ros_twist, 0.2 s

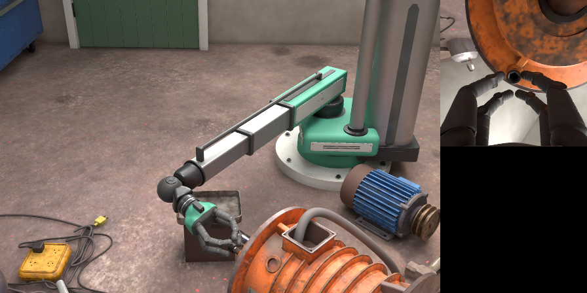R 390 901 299, -72 67 -17, -69 -67 26, 26, tips 18 -22 147, 18 20 146, -18 10 144, -18 -8 144. Camera 349 1907 1184, 6 -86 -51, -100 -6 -1

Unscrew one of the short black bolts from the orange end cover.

twist: {linear: {x: 0.000, y: 0.000, z: 0.000}, angular: {x: 0.00, y: 0.00, z: 0.00}}
gripper: {position: 0.025}
thumb: {thumb_x: 0.000, thumb_y: 0.007, thumb_z: -0.006}
index: {index_x: 0.000, index_y: 0.000, index_z: 0.000}
middle: {middle_x: 0.000, middle_y: 0.006, middle_z: 0.000}
ring: {ring_x: 0.000, ring_y: -0.005, ring_z: 0.000}
